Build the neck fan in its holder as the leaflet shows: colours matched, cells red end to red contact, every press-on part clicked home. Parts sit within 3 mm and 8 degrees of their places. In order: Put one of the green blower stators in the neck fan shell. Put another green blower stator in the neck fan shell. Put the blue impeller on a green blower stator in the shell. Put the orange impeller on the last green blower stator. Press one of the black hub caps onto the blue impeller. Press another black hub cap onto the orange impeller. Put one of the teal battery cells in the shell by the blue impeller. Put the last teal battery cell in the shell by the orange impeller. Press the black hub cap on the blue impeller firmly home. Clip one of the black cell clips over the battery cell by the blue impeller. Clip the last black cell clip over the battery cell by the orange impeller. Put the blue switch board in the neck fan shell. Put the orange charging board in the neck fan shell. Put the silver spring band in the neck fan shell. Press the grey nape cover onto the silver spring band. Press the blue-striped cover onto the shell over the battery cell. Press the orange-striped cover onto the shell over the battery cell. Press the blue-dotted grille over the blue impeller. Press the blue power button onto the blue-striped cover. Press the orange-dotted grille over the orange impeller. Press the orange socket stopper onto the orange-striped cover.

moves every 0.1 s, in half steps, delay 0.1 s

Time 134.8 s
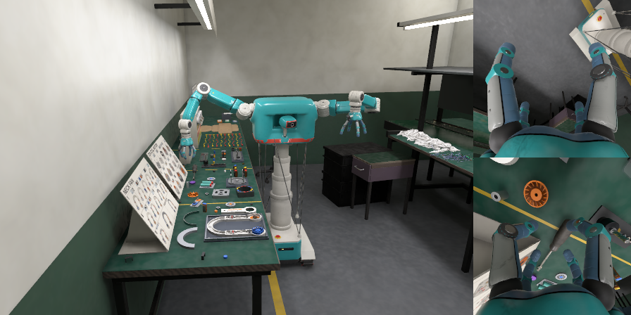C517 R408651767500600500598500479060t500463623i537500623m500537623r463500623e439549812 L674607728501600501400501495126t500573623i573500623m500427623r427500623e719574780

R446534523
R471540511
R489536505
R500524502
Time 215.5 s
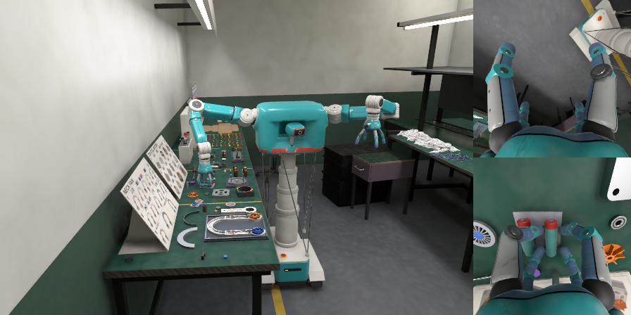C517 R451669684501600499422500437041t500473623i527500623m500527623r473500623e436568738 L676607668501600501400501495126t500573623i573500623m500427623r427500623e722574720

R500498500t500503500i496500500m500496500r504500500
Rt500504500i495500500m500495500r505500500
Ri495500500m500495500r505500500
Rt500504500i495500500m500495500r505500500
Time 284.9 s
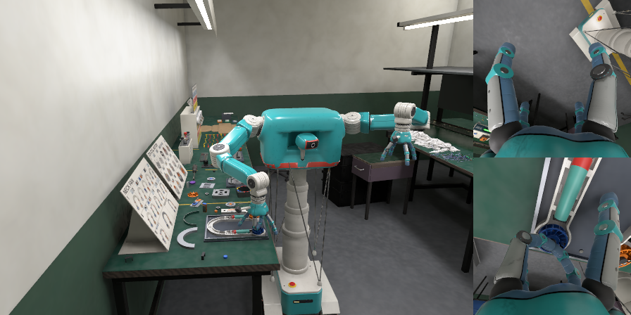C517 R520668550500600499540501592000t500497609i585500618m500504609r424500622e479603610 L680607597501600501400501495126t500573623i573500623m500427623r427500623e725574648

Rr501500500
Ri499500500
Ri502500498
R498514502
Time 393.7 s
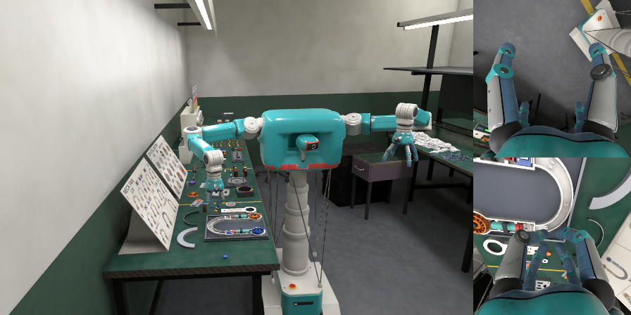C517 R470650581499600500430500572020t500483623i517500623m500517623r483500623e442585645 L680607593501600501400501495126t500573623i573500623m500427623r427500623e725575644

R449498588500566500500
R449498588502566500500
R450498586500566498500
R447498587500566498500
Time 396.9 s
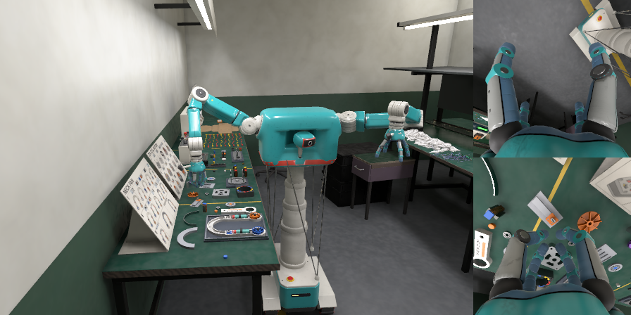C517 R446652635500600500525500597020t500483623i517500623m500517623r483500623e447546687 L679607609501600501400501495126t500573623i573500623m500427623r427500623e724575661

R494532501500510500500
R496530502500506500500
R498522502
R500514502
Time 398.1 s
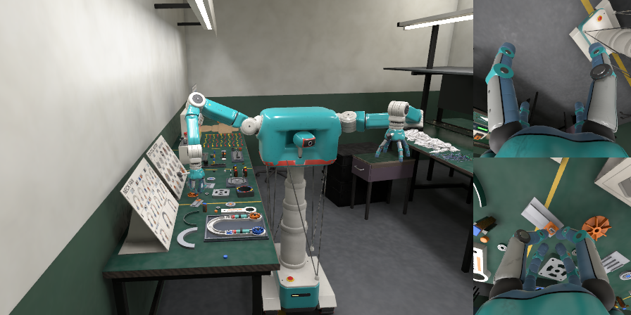C517 R445661636500600500528500596020t500483623i517500623m500517623r483500623e443553685 L679607609501600501400501495126t500573623i573500623m500427623r427500623e724575661

R500530500
R500528500
R500524500
R500518500
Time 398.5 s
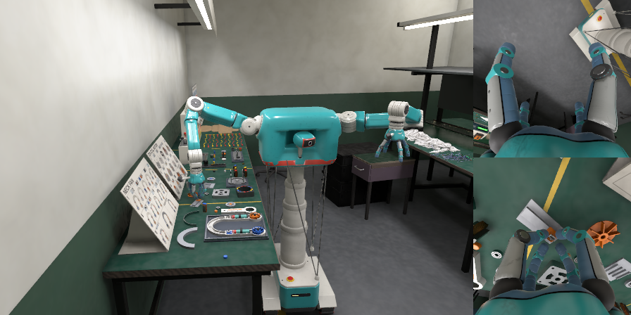C517 R445667636500600500528500596020t500483623i517500623m500517623r483500623e441558684 L679607609501600501400501495126t500573623i573500623m500427623r427500623e724575661

R500512500
hold
hold
hold
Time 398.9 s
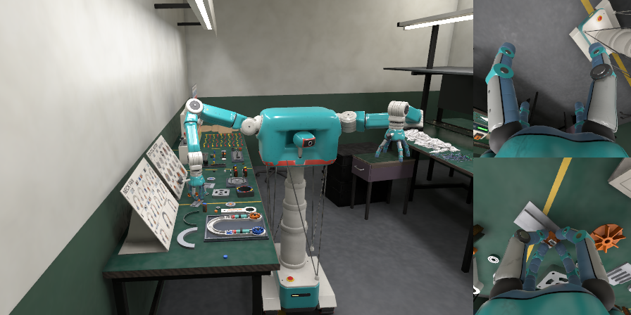C517 R445669635500600500529500596020t500483623i517500623m500517623r483500623e440560684 L679607609501600501400501495126t500573623i573500623m500427623r427500623e724575661

Rt500506500i495500500m500495500r505500500
hold
Rt500506500i495500500m500495500r506500500
Rt500506500i494500500m500495500r506500500
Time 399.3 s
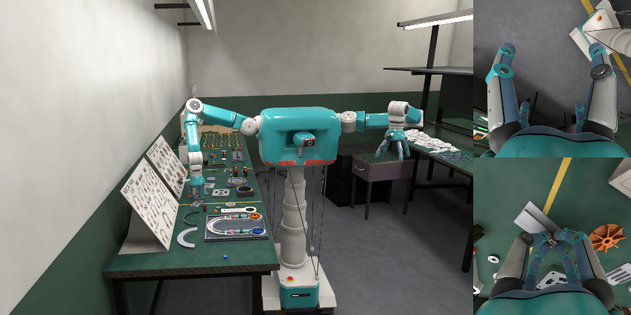C517 R445669635500600500528500596011t500488624i513500623m500513623r487500624e440560684 L679607609501600501400501495126t500573623i573500623m500427623r427500623e724575661

Rt500501500i494500500m500499500r506500500
Rt500500499i494500499r506500499
Rt500502498i497500499m500497498r503500499
Rt500507497i494500496m500492496r506500496
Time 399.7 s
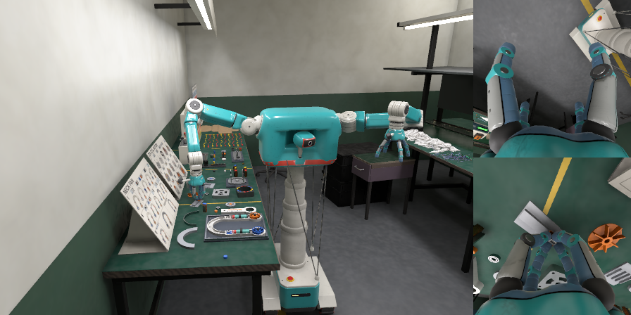C517 R445669635500600500528500596010t500489624i509500624m500513624r491500624e440560684 L679607609501600501400501495126t500573623i573500623m500427623r427500623e724575661

hold
hold
hold
hold
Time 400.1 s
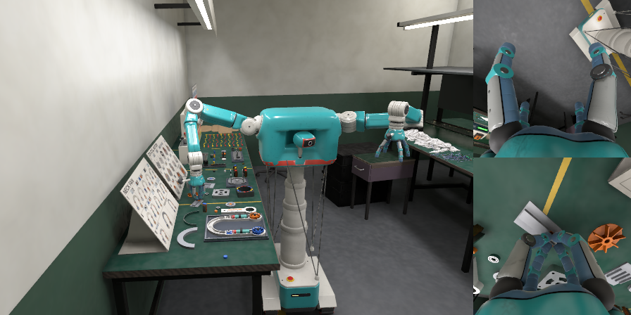C517 R445669635500600500528500596009t500490624i509500623m500513624r491500623e440560684 L679607609501600501400501495126t500573623i573500623m500427623r427500623e724575661

R500498500
hold
hold
hold
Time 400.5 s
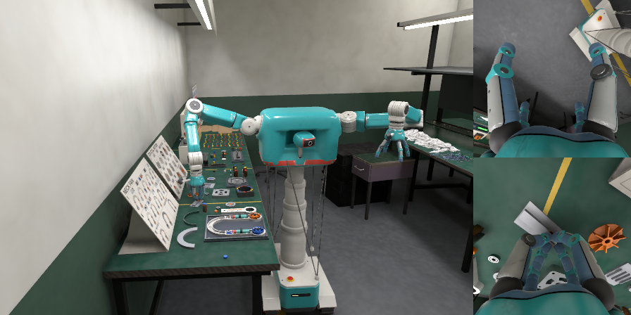C517 R445669635500600500528500596009t500490624i509500623m500513624r491500623e440560684 L679607609501600501400501495126t500573623i573500623m500427623r427500623e724575661

R500492502
R500478502
R500442500
R504414496
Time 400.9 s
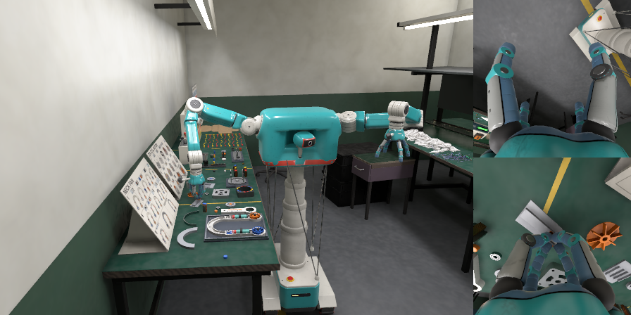C517 R445661635500600499529501596009t500490624i509500623m500513624r491500623e442555684 L679607609501600501400501495126t500573623i573500623m500427623r427500623e724575661

R522416476500496500500
R543440450500490498500
R555468429500486498500
R560490421500484500500
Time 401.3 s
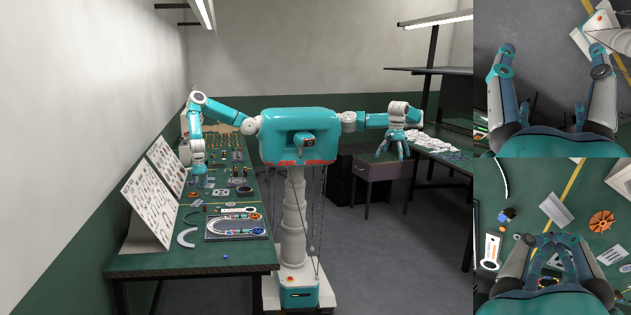C517 R454650623500600499521501598009t500490624i509500623m500513624r491500623e443554684 L679607609501600501400501495126t500573623i573500623m500427623r427500623e724575661

R564496418500484502500
R564496416500484502500
R564496416500484500500e495608429
R564498416498484500500e510590419
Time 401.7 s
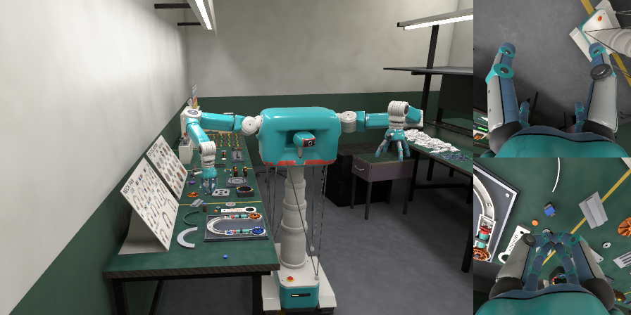C517 R468650605500600500509500600009t500490624i509500623m500513624r491500623e438578672 L679607609501600501400501495126t500573623i573500623m500427623r427500623e724575661

R566498418498484500500
R566498418500484500500
R564500418500484500500
R560506421498484500500
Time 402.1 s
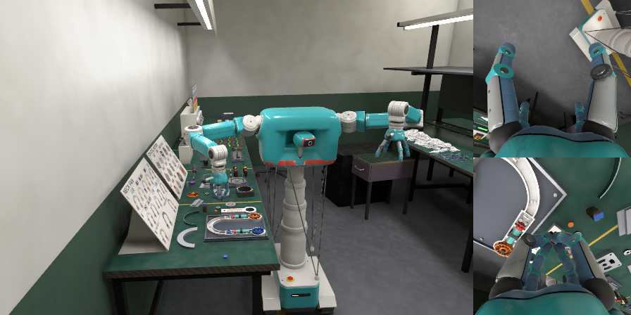C517 R483651587500600500497500600009t500490624i509500623m500513624r491500623e446592653 L679607609501600501400501495126t500573623i573500623m500427623r427500623e724575661

R541526448498490502500
R520544476498496502500
R509544493 L500496504
R502534498
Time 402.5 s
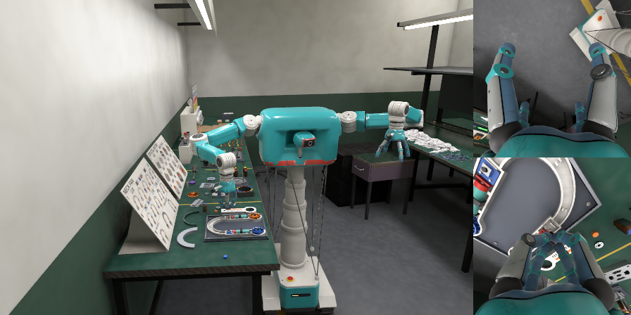C517 R487659581500600499494501600009t500490624i509500623m500513624r491500623e451599645 L679607609501600501400501495126t500573623i573500623m500427623r427500623e724575661

R500518500
R500510500
R500506502
hold
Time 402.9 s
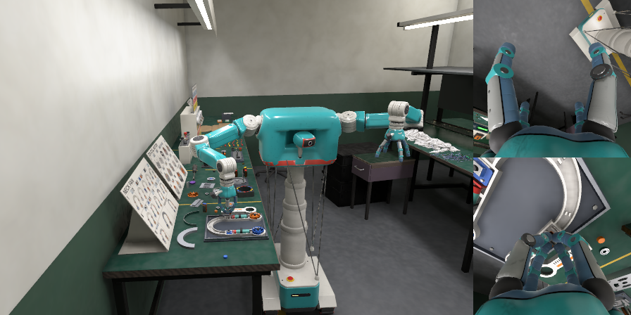C517 R487662581499600499494501600009t500490624i509500623m500513624r491500623e452601645 L679607609501600501400501495126t500573623i573500623m500427623r427500623e724575661

hold
hold
hold
hold
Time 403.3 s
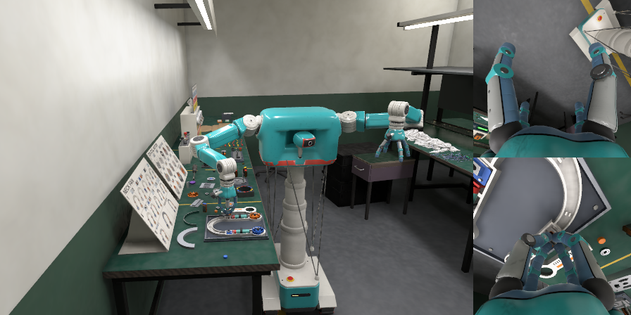C517 R487662581500600499494501600009t500490624i509500623m500513624r491500623e452601645 L679607609501600501400501495126t500573623i573500623m500427623r427500623e724575661

hold
hold
hold
R500498504502500498500
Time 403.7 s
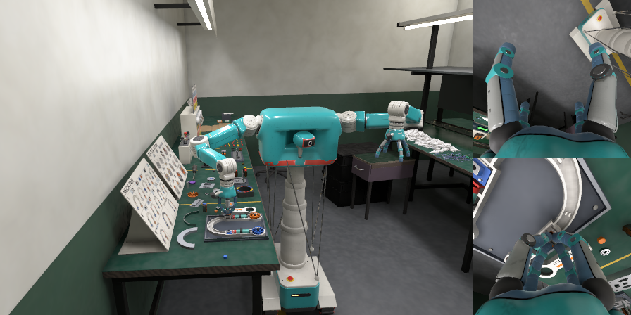C517 R487662581500600499494501600009t500490624i509500623m500513624r491500623e452601645 L679607609501600501400501495126t500573623i573500623m500427623r427500623e724575661

R502500504
R502506502
R500512500
R500514502
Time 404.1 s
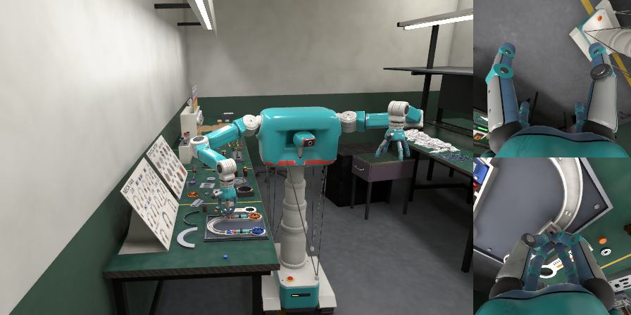C517 R487664581500600500494500600009t500490624i509500623m500513624r491500623e452602645 L679607609501600501400501495126t500573623i573500623m500427623r427500623e724575661

R500512502
R500508500
R500506500
hold
